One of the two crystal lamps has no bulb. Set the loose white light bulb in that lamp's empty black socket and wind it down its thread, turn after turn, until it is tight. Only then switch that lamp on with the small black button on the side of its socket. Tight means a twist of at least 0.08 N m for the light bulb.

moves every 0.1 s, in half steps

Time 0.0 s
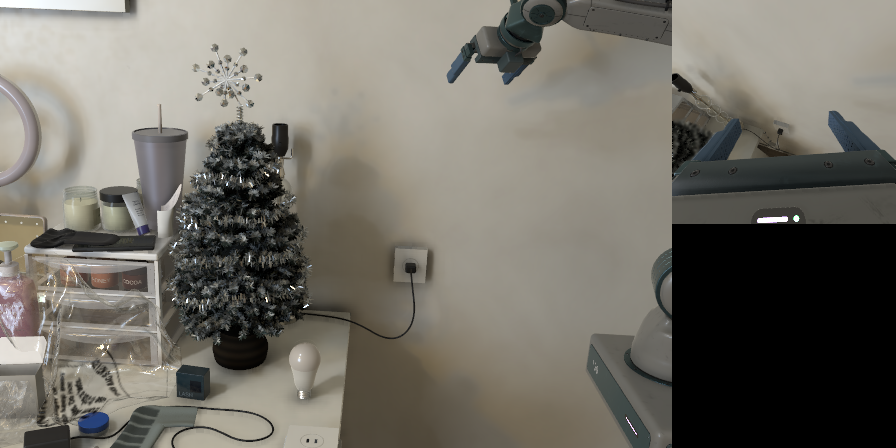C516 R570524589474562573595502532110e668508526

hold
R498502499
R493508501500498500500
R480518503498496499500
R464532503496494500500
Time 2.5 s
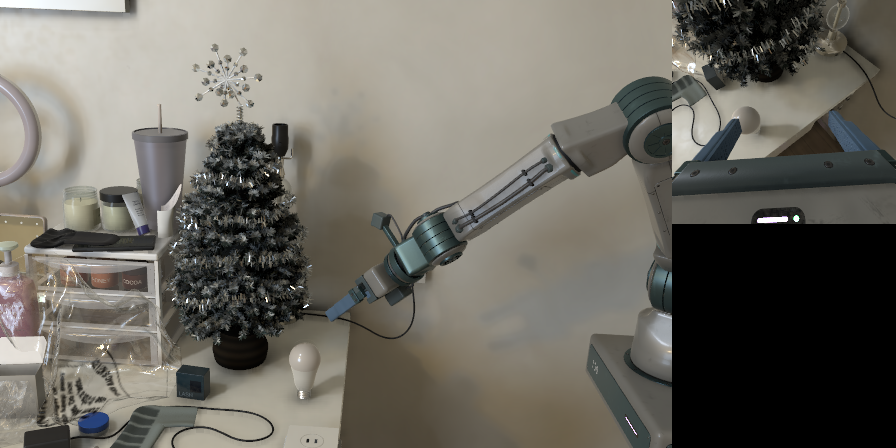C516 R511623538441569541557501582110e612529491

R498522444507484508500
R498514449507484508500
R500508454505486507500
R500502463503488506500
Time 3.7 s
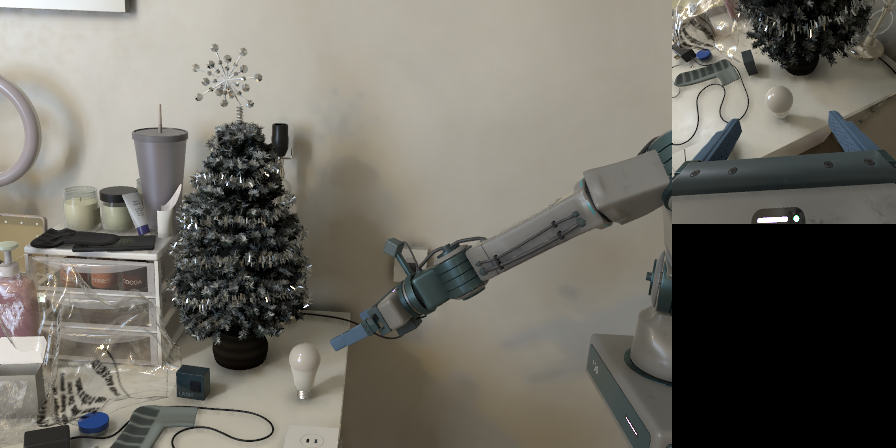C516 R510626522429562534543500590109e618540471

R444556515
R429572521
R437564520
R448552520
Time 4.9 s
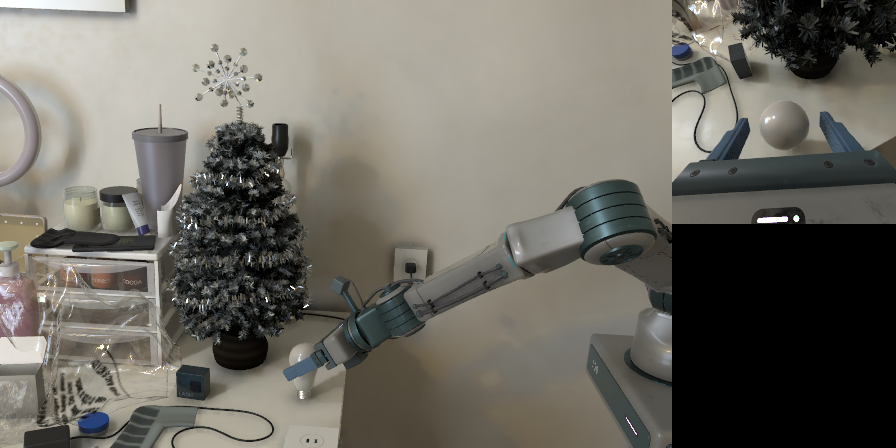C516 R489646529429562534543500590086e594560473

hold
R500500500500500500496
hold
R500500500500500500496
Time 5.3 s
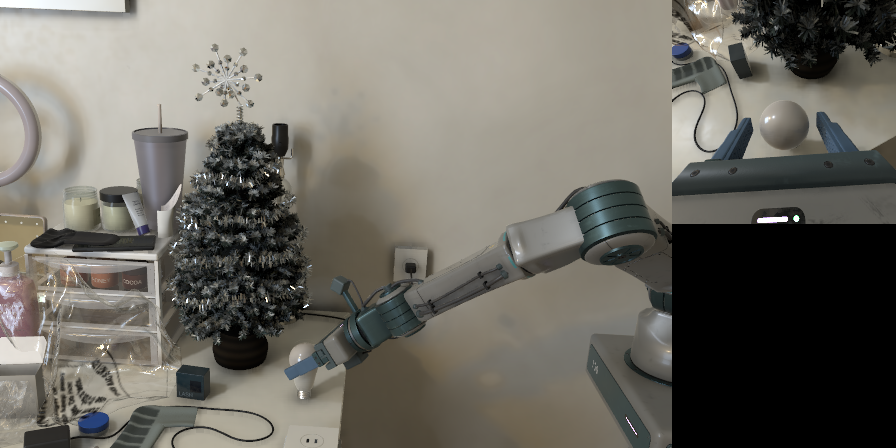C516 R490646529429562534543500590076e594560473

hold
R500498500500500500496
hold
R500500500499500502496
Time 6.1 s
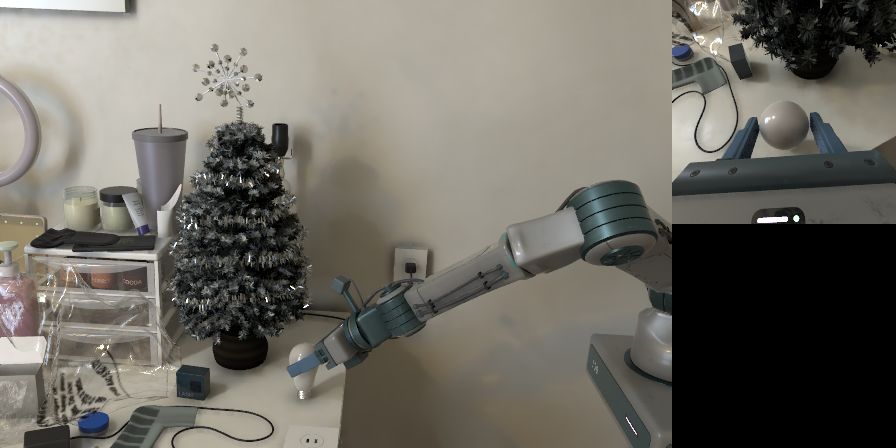C516 R490646529429561534543500590060e595561473

R500500500
R500500500500500500496
hold
R500500500500500500496
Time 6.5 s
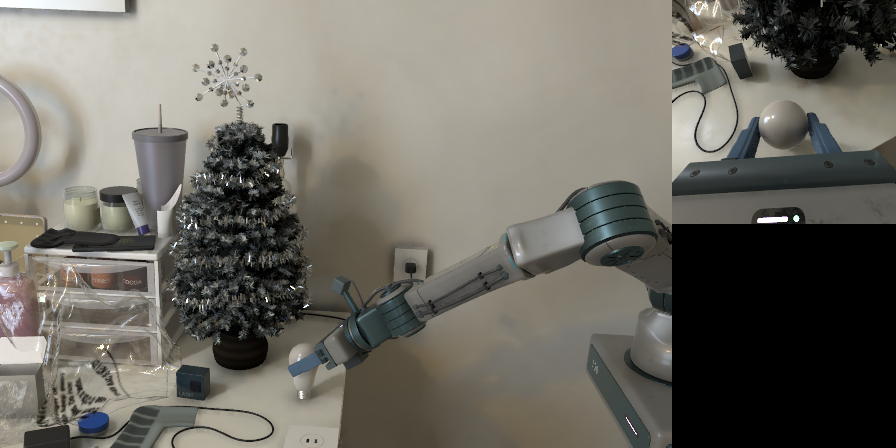C516 R490646529429561534543500590056e595561473

hold
R502500501500500500496
hold
R500500500500500500505
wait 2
R500498500
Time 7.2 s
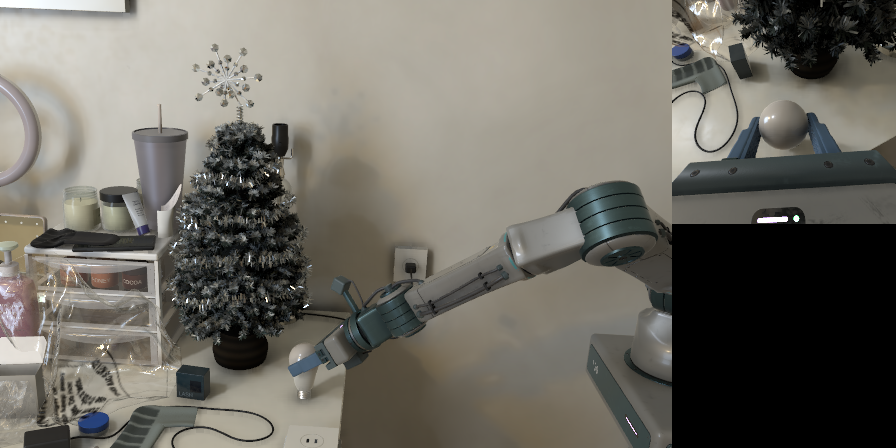C516 R490646529429561534543500590055e595561473

R500492500e500490504
R500482500e498480504
R501470503e499468502
R500458500e499458502
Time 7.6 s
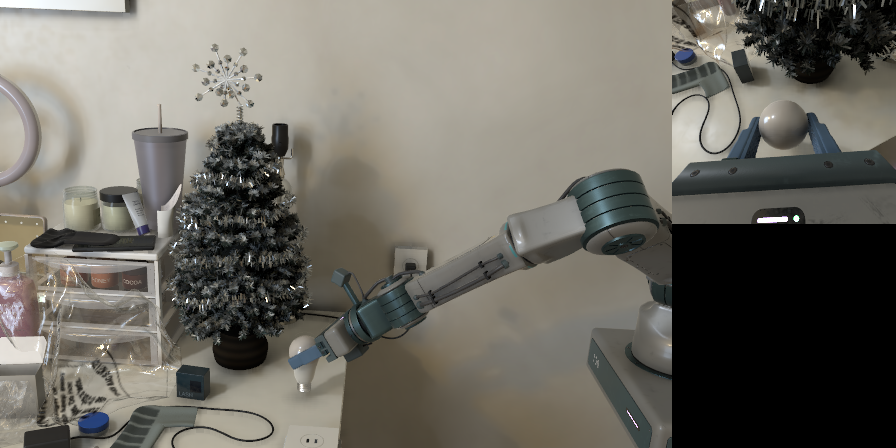C516 R490641529429561534543500590055e595557473

R500448500e503448504
R500444500e504444505
R502450501e503450504
R500460500e500458500
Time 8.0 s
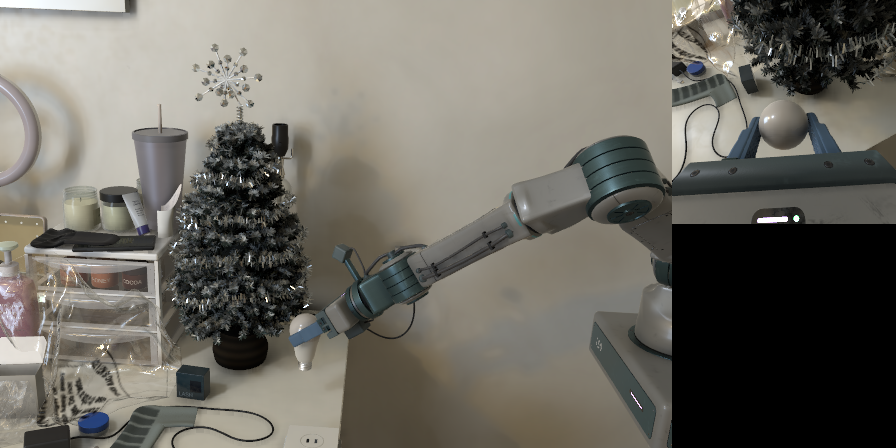C516 R490632529429561534543500590055e595546474

R500460500e498460499
R500458500e499458497
R502454501e501456498
R500456500e500456500
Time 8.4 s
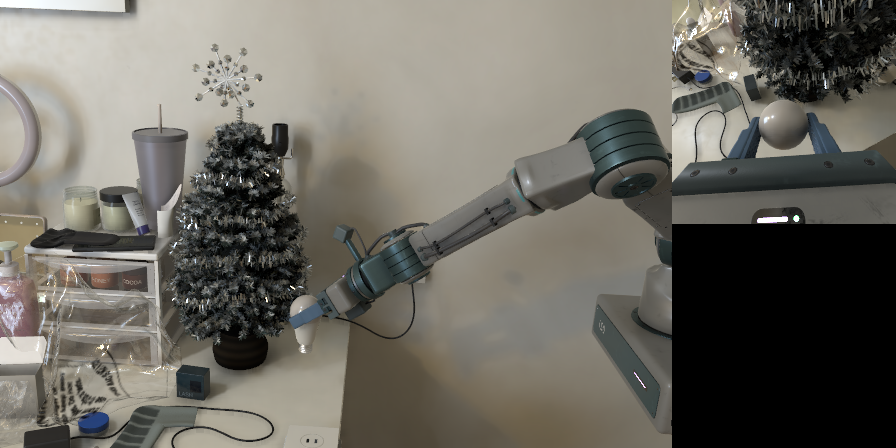C516 R490622529429561534543500590055e595537474

R500456500e500456500
R500456500e500456500
R500456500e500456500
R500456500e500458500
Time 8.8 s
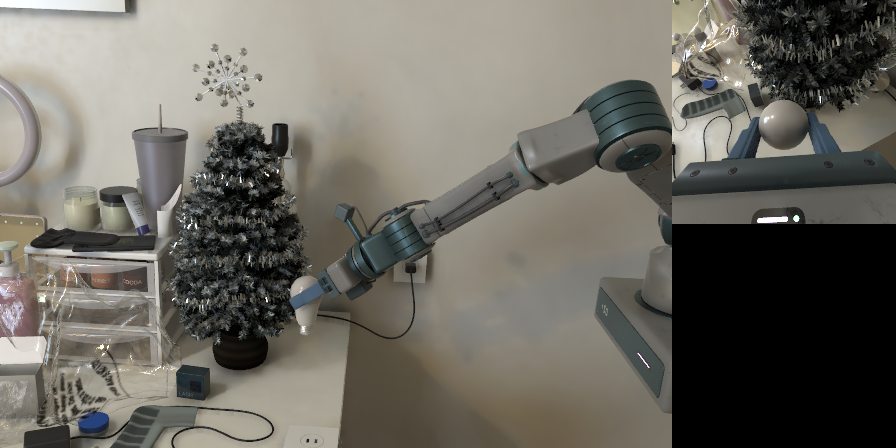C516 R490614529429561534543500590055e595528474

R500458500e500460500
R500460500e500462500
R500462500e498462499
R500468500e496468495
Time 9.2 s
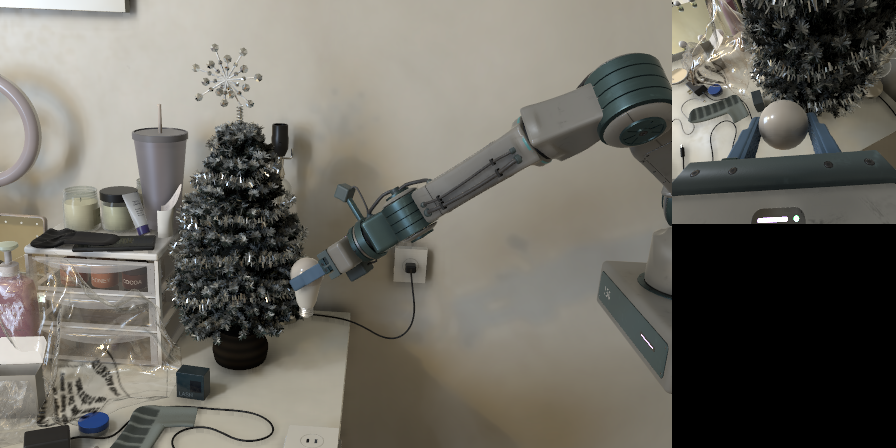C516 R490605529429561534543500590055e595520474

R500480500e497480494
R500492500e497492496
Re500498500
hold
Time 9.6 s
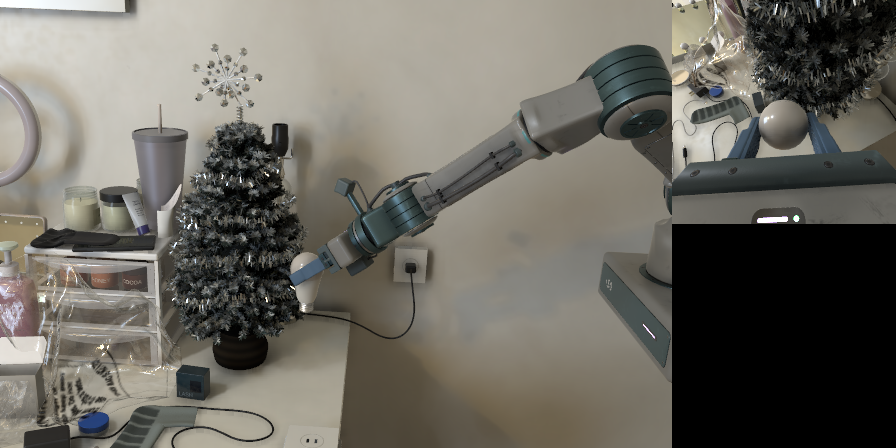C516 R490603529429561534543500590055e594518473

hold
hold
R530476512498486499500
R560454524499472497500e534450505
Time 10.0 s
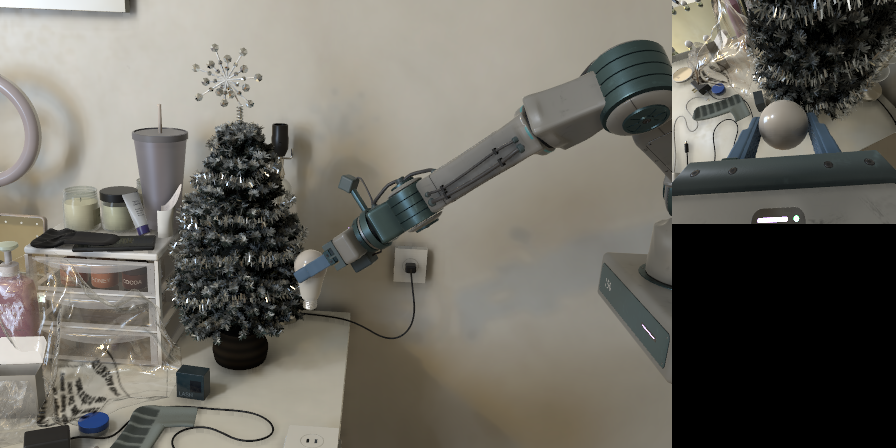C516 R493600530427562529537500593055e596516473

R575434543499472497500
R564430553499480497500
R551428565498488499500
R545424572498492499500
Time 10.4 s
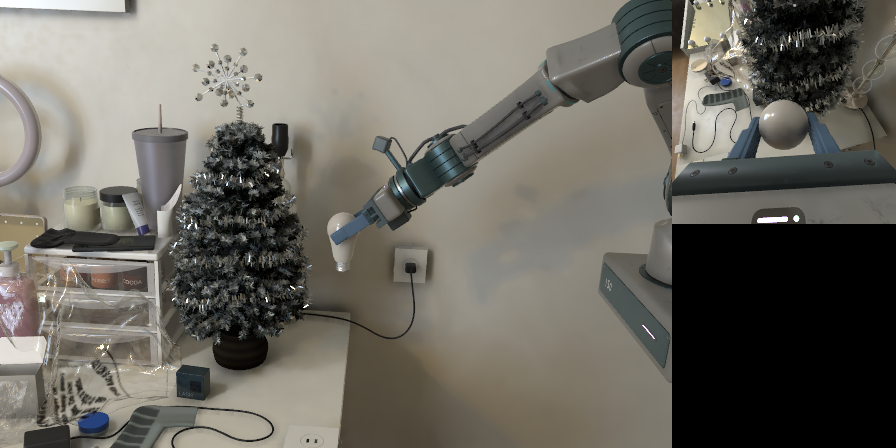C516 R506586541425563519525500597055e603501480

R540422577
R533422577
R525424580
R514422583
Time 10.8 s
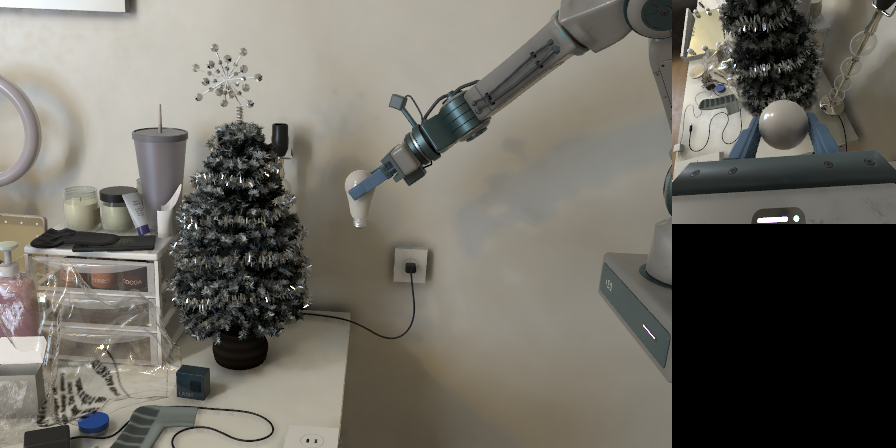C516 R512571557425563518524500597055e609486496

R500424584e524454581
R485426585501502498500e510470569
R463434580e485494549
R444442574500504500500e459516530
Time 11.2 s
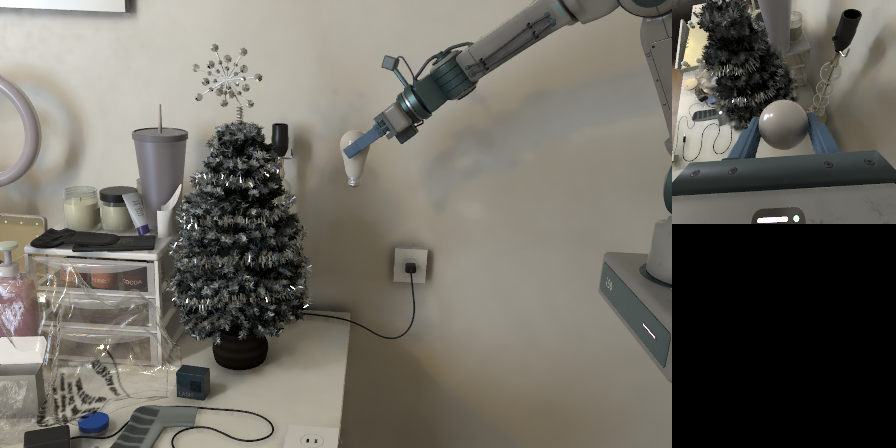C516 R508556574425564519525500597055e611479510

R425452566500504500500e436538517
R413460559500504500500
R407468554500506500500
R406474547500506500500
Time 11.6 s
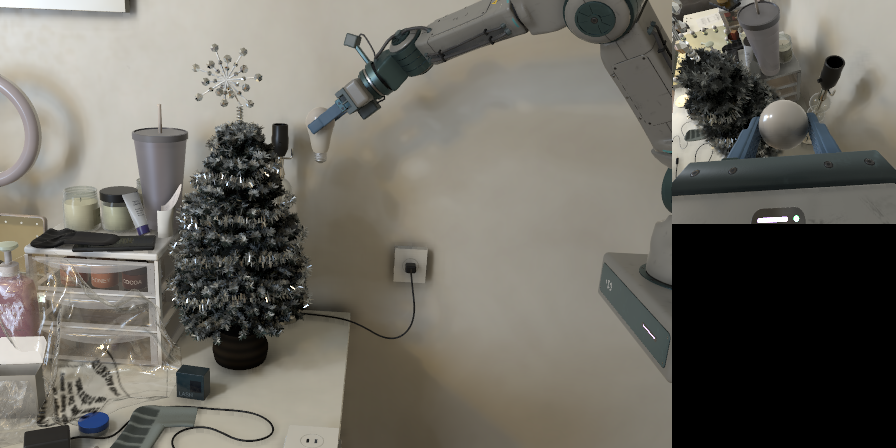C516 R490548587427564522528500596055e597489514

R414480537500504500500
R430484528
R459490516
R485496506
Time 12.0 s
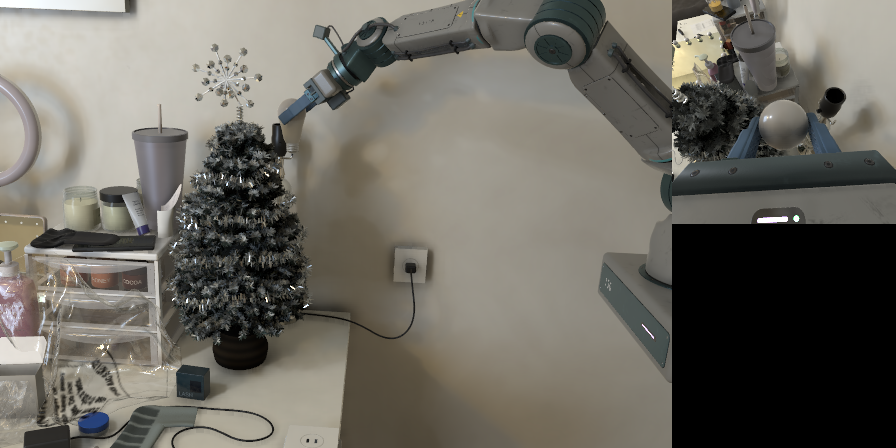C516 R479546592427565523529500596055e586499519

hold
hold
hold
hold
R484474512
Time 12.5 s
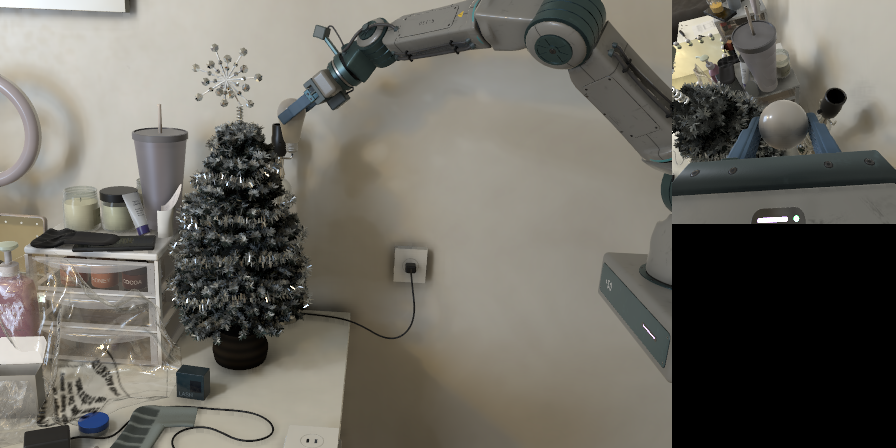C516 R478546592427564523529500596055e586499519

R470450525501500503500
R469444549
R474452564
R482456575
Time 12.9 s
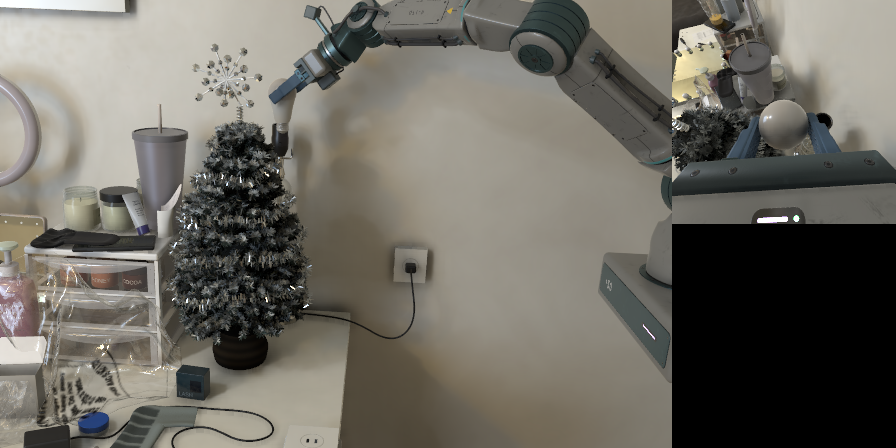C516 R473536600426564523529500596055e581503528

R485464574
R488472568501500503500
R492482557
R500500538500500504500
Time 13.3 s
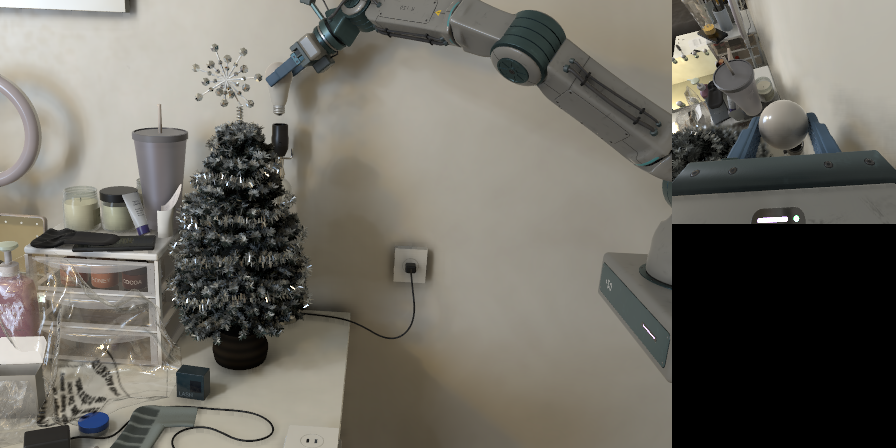C516 R470530614426563523530500596055e578508542

R505516516
R505516503
hold
hold
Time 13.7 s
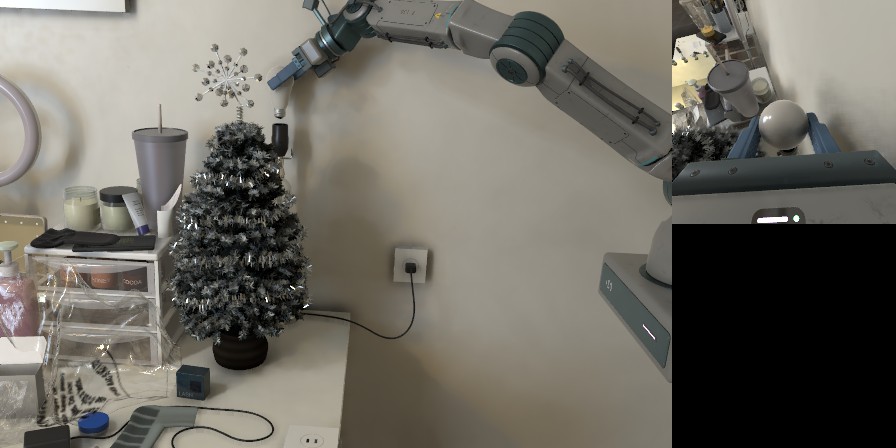C516 R471532616425562523529500596055e579508543

hold
R501504498
R503508499
R503512499
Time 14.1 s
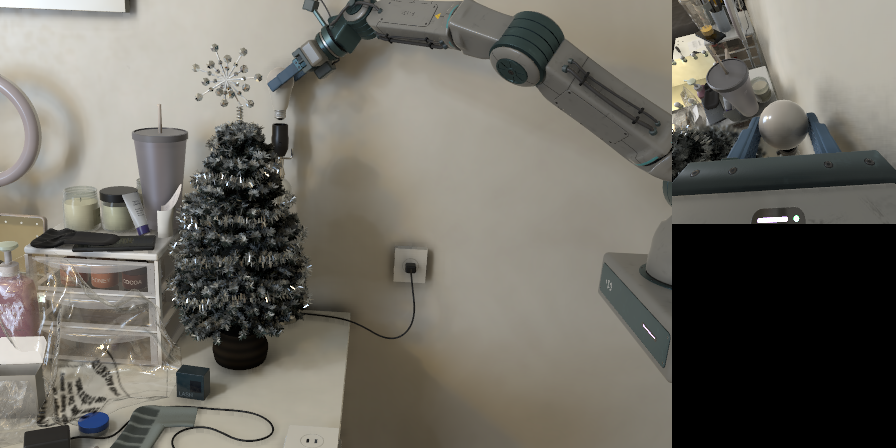C516 R471533616425562523529500596055e579508542

R501514498
R500516500
R500514500
R500508500
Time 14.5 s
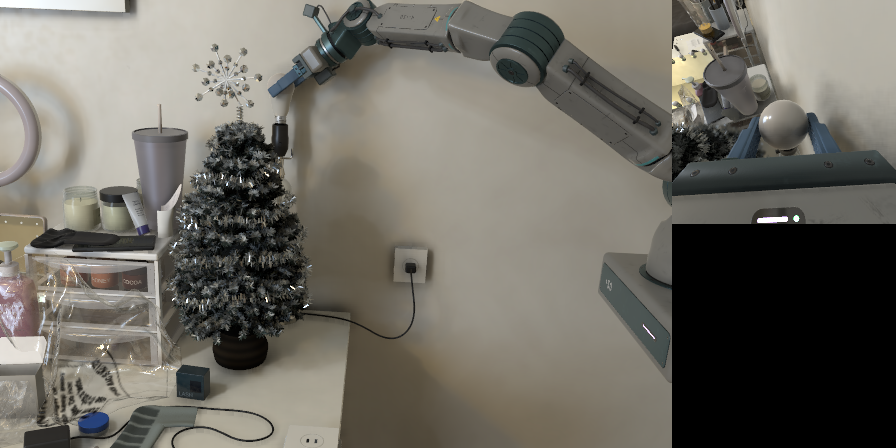C516 R471536616425562523529500596055e578508542

R501506498
hold
hold
hold
R500504500
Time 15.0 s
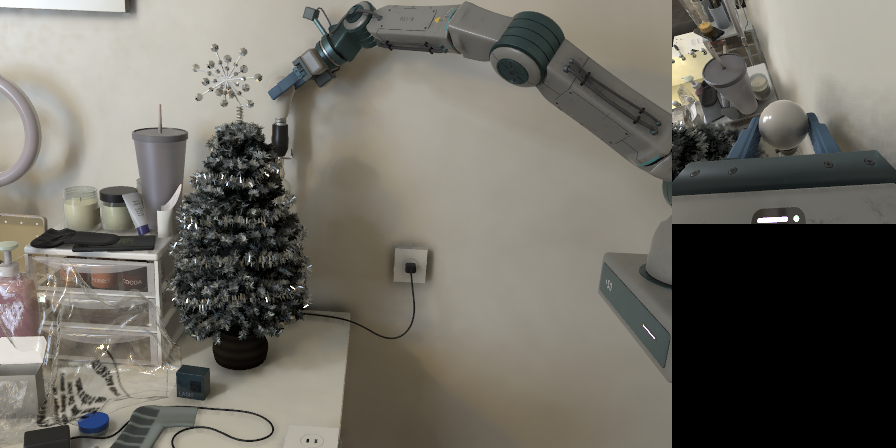C516 R471537616425562523529500596055e578508541

R500510500
R500514500
R500510500
hold
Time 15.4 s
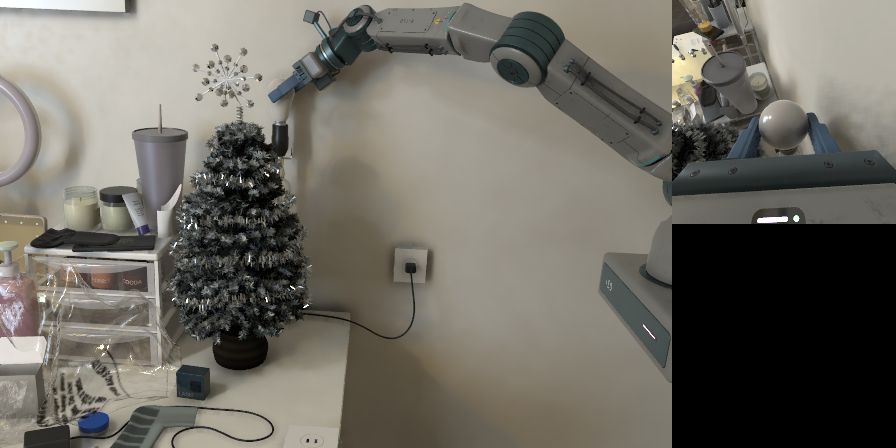C516 R471539616425562523529500596055e578508541

hold
R502506501500512500500
R501506503500526500500
R503506504501538498500
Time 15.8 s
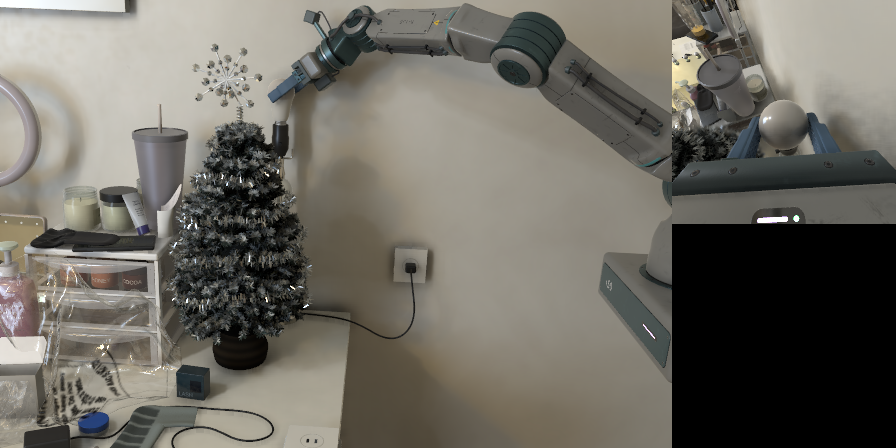C516 R472539616426561529537500593055e578509538

R503506504499546497500
R503504504501550498500
R503504504501552498500
R503504504501552498500
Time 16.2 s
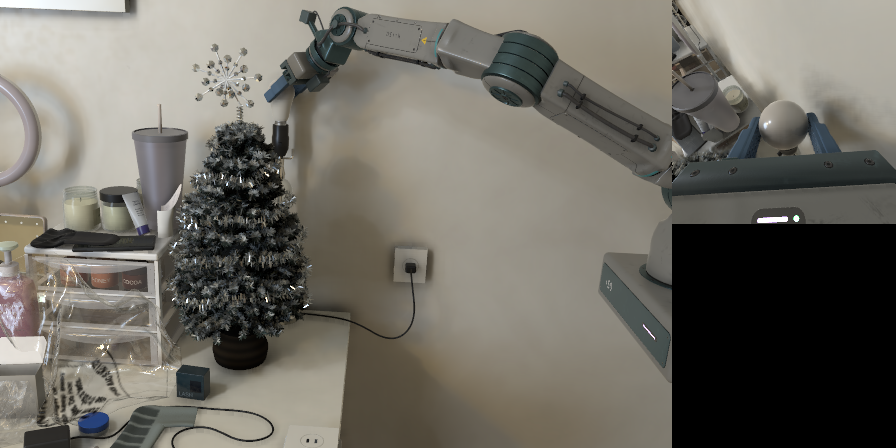C516 R472539616440562551565500576055e572517529

R503504504501550498500
R504504502501548498500
R505504503501544498500
R504504502501530498500
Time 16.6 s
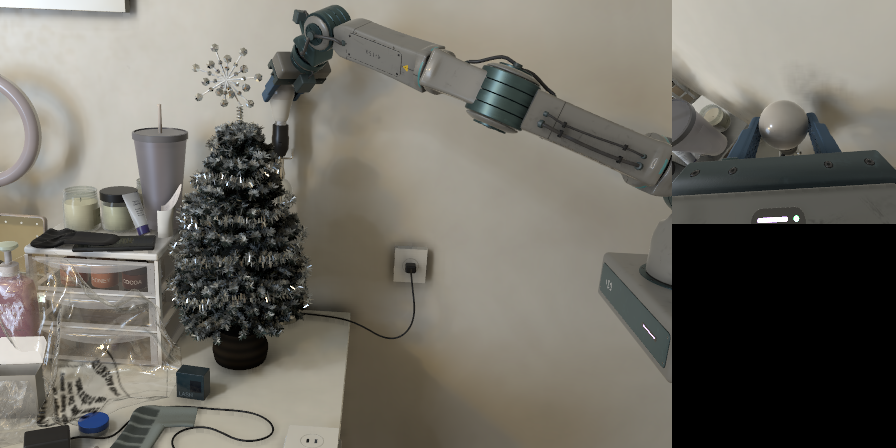C516 R472539616460562567586501551055e568528532

R503504504501514498510
R502504501501506498500
hold
hold
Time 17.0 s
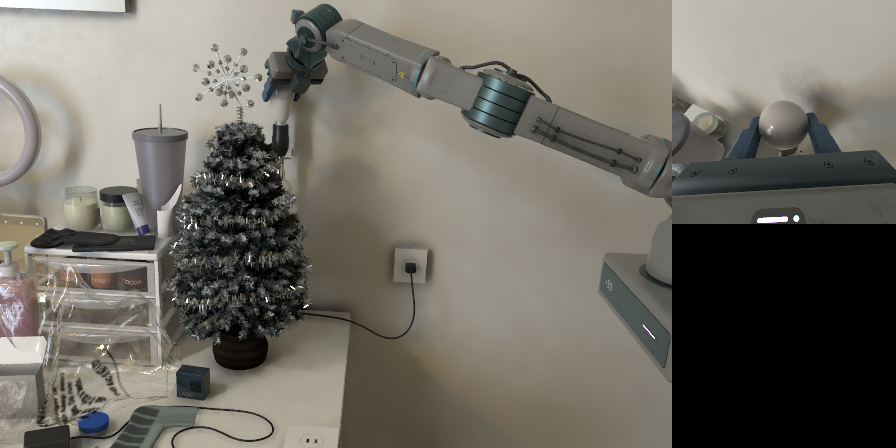C516 R473539617464562570589501545055e567530536

hold
hold
hold
hold
hold
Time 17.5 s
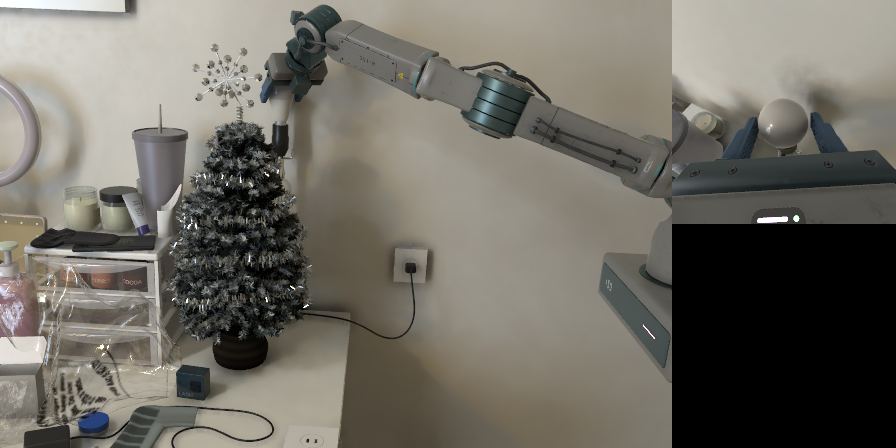C516 R473539617465562570589500545065e567530536

R497494501502478501500
R494488499501456503500
R496488495503442504500
R497494496503438504500
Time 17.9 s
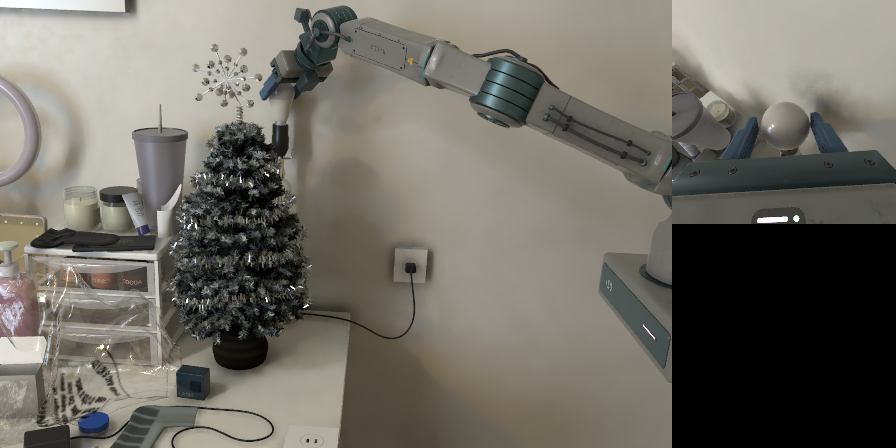C516 R472537616448561560576500565065e570522529

R496502498504436502500
R497500496504436502500
R498498495501438503500
R498498495501444503500
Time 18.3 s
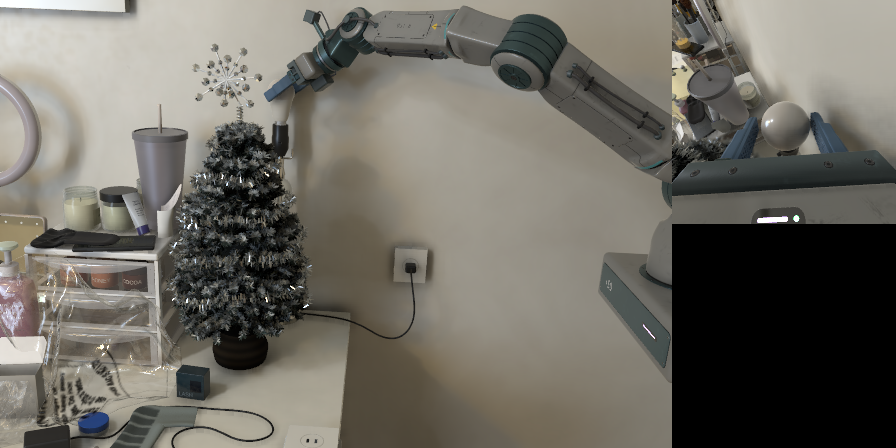C516 R471538616426559533541500591065e578508536

R499498497501460503500
R499498497501478503485
hold
hold
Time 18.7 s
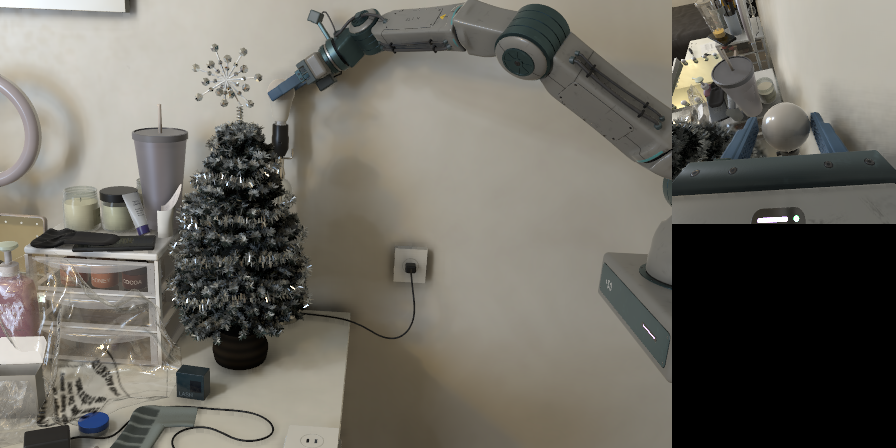C516 R471537615420557518523500597065e581505543

hold
hold
hold
R500500500501502498500
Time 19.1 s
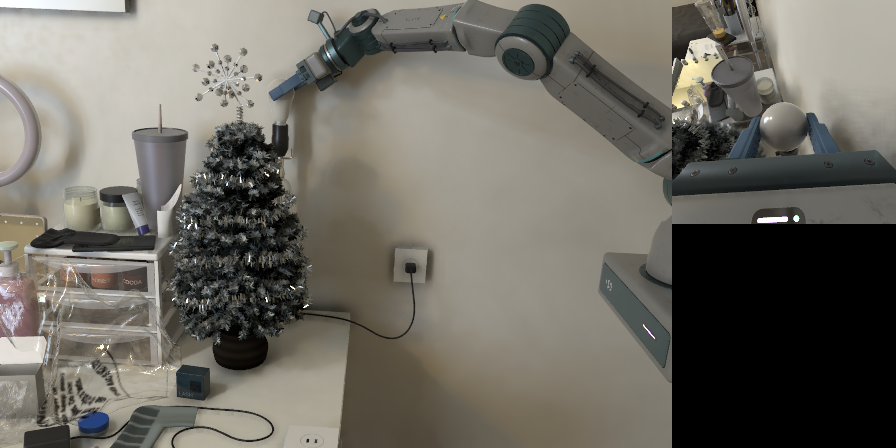C516 R471537615420557518523500597055e580505543

R500504500501516498500
R501506503501532498500
R502506501501546498500
R501506503501554498500
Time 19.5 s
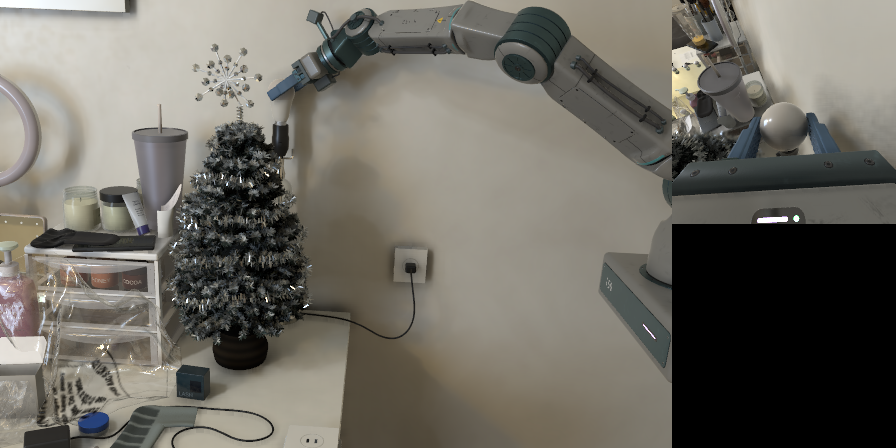C516 R471538616425557533541501591055e578507536

R503506504501556498500
R503506504501556498500
R503504504501558498500
R503504504501558498500
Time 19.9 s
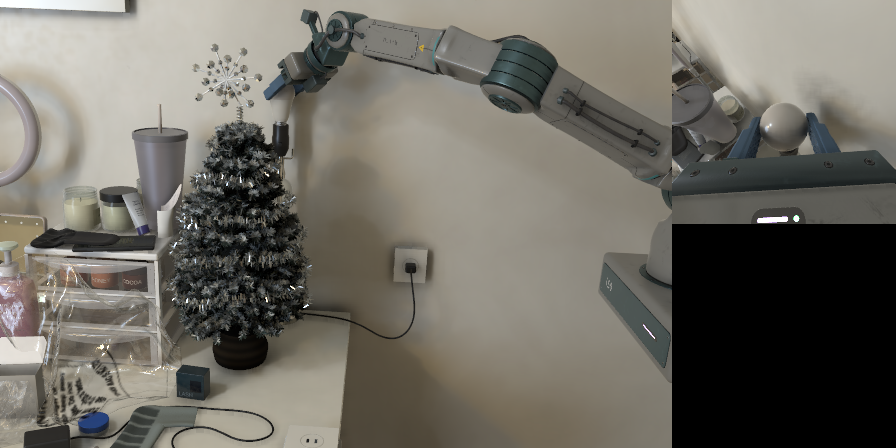C516 R472538617443558559572501569055e571520526

R501504503501554498500
R504504502501548498500
R504504502501532498500
R502504501501516498510
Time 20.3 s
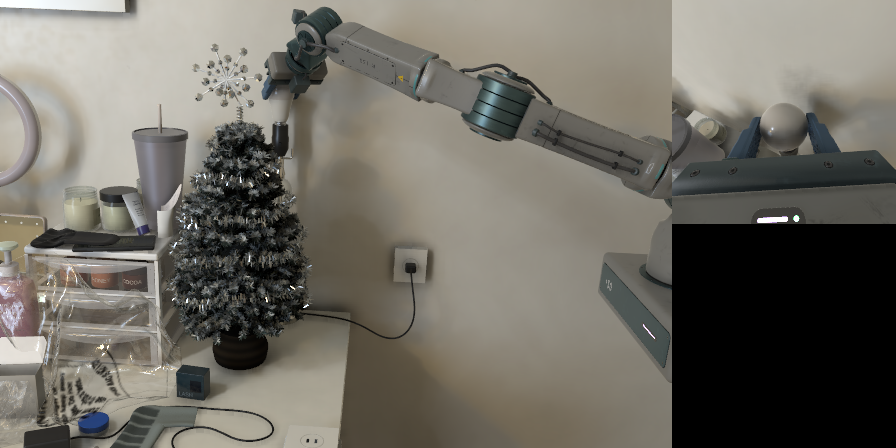C516 R472538617465557574590501543055e567531533

R502504501501506498500
hold
hold
R500498500500496500500
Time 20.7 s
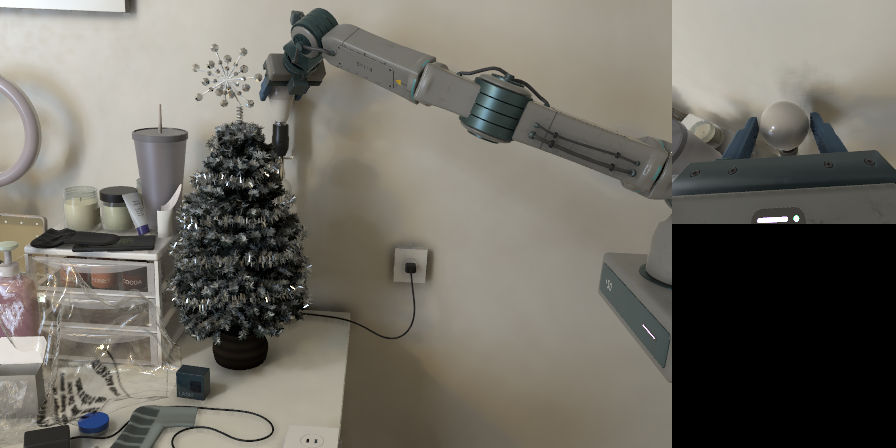C516 R472538617467557575592500540065e567532535

R496496498498476499500
R496496495498454499500
R499496497500440500500
R499500497500436500500
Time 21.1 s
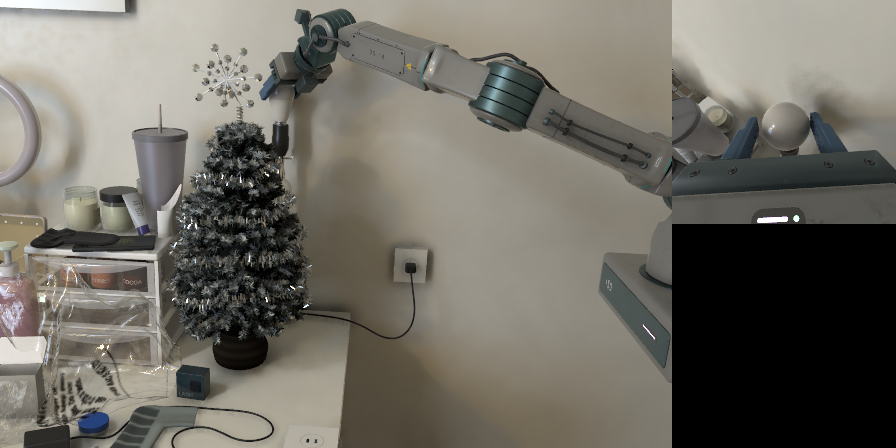C516 R472538616448558563578500563065e570524527

R496502498500432500500
R496502495500432500500
R498498495500434500500
R498496495500442500500e528464570
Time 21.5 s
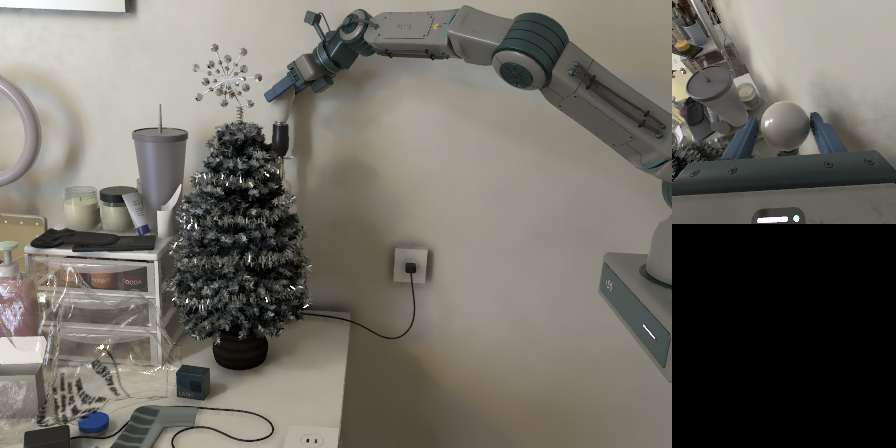C516 R471538616426558534541500591065e578507535

R499496497500458500500
R499498497500478500486
R499500497500490500500
R501500498
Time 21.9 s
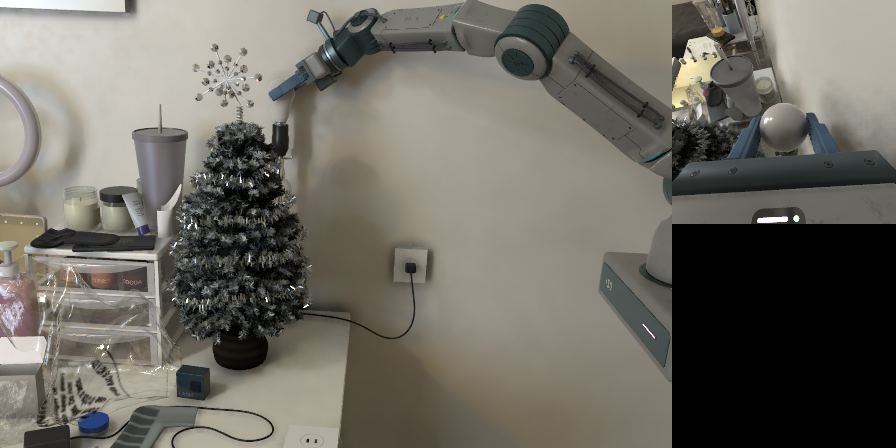C516 R471538615420558519523500597055e580505543

hold
R500502500500504500500
R500504500500518500500
R502506501500534500500
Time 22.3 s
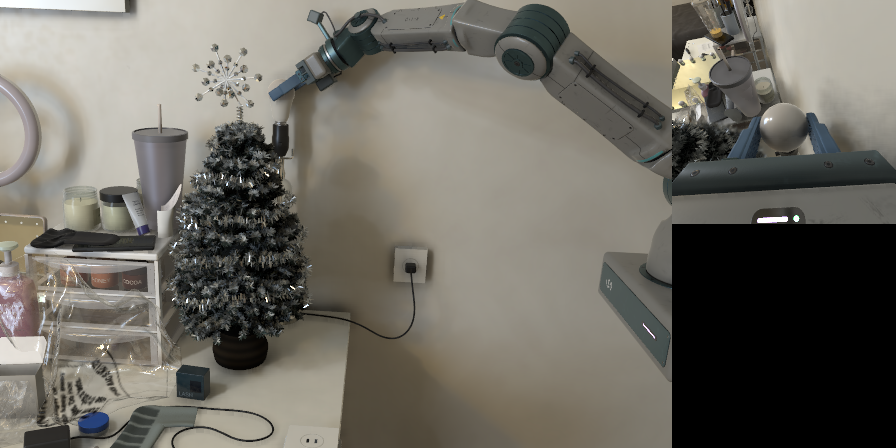C516 R471538616421557522527500596055e580505541

R501508503501546498500
R501508503501552498500
R500506504501556498500
R503506504501558498500
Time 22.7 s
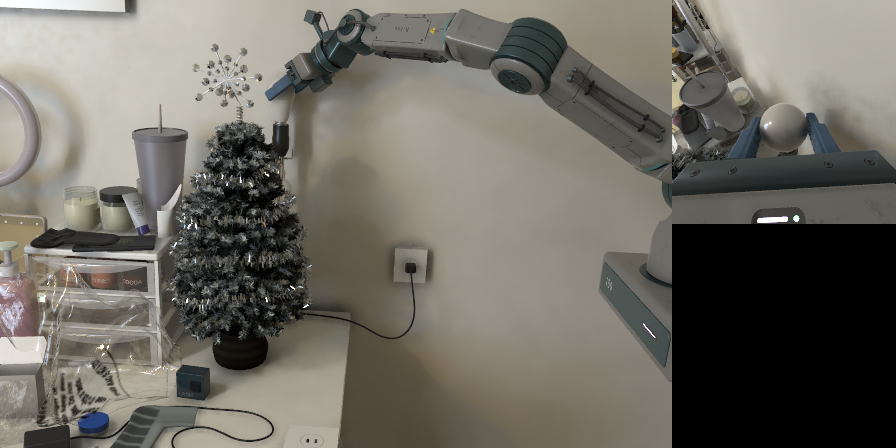C516 R472538616433557547557500582055e575512529

R503506504501558498500
R503504504500556500500
R501504503500554500500
R501504503501548498500
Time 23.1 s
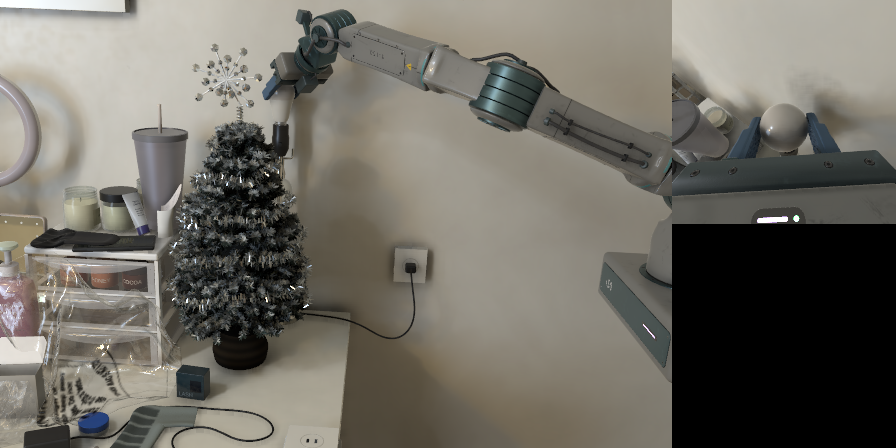C516 R472538617456558569584500554055e568527528

R504506502501534498500
R504506502500518500510
hold
hold
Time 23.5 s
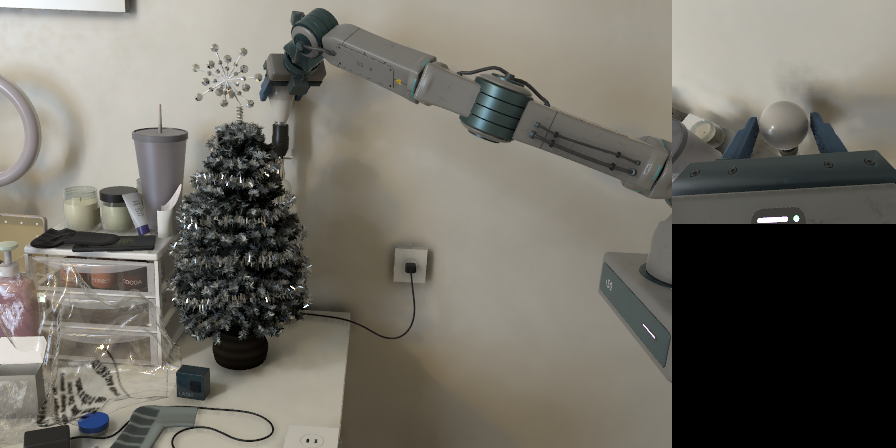C516 R472539617467558575592501540065e567531535

hold
hold
hold
R498496499500476500500
R496494498500452500500
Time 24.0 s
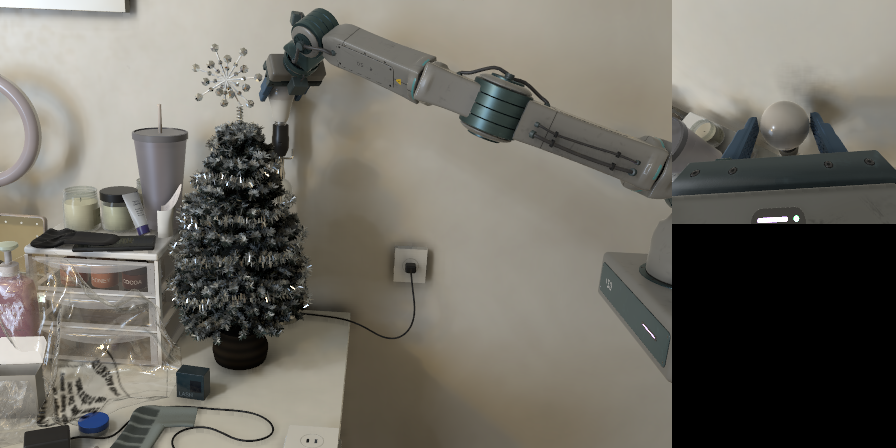C516 R472538617463558573589500545065e567530532

R499494497500438500500
R499498497500434500500
R498502499500432500500
R497502494500432500500
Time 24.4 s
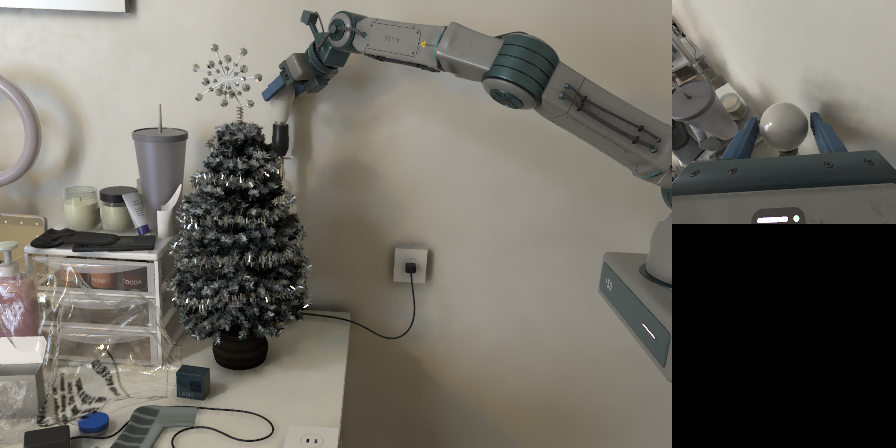C516 R472538617435558549561500579065e574514528

R497498494500436500500
R497498496500442500500
R499496497500458500500
R499496497500476500486
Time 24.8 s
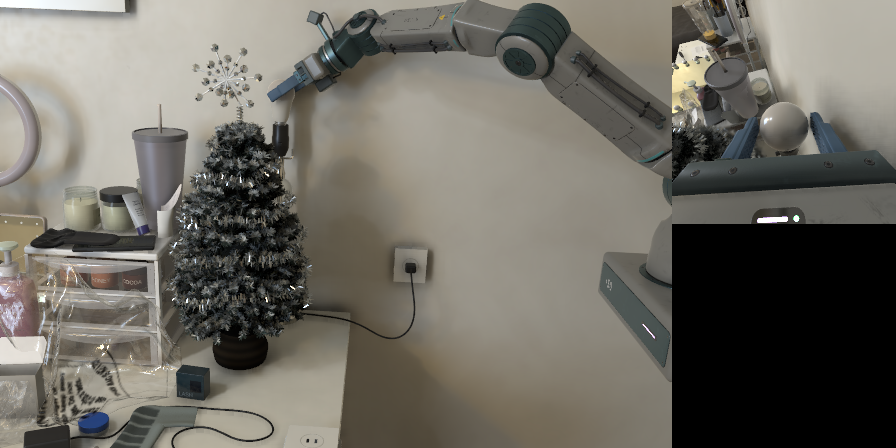C516 R471538616421557522526500596065e581505542

hold
hold
hold
R501502498500502500500
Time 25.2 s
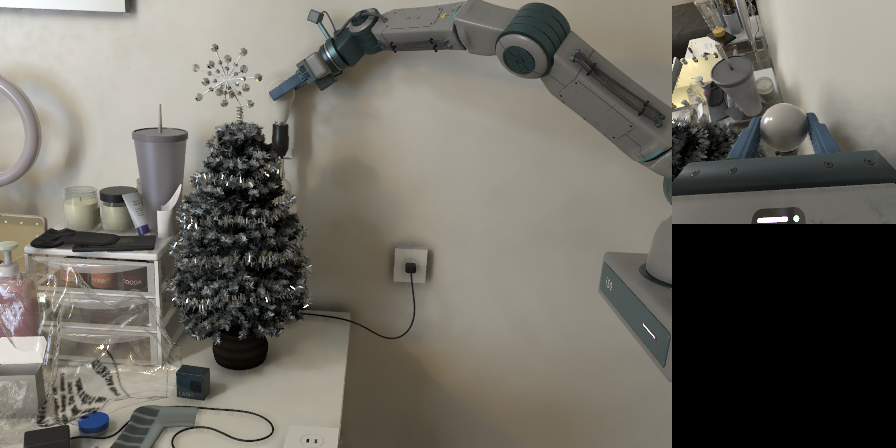C516 R471537616420557518523500597055e581505543

R500506500500516500500
R501508503501532498500
R501508503501546498500
R503508504501554498500
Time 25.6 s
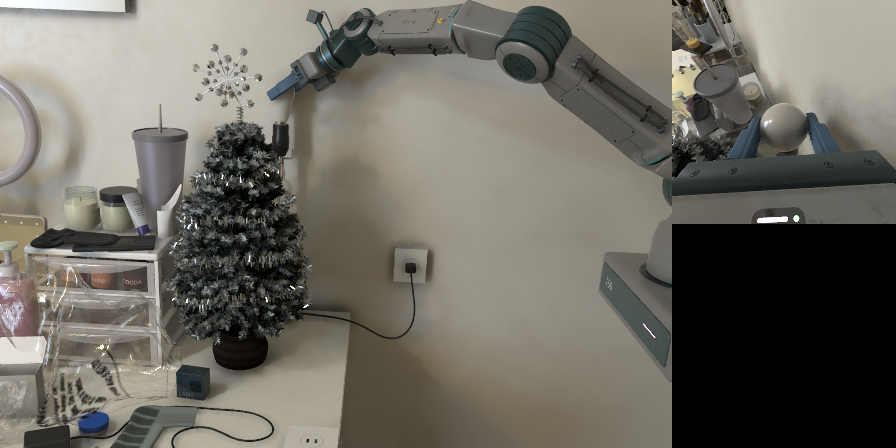C516 R472537616426557536545500589055e579506536

R503508504501558498500
R500508504501558498500
R502506505501558498500
R503506504501558498500
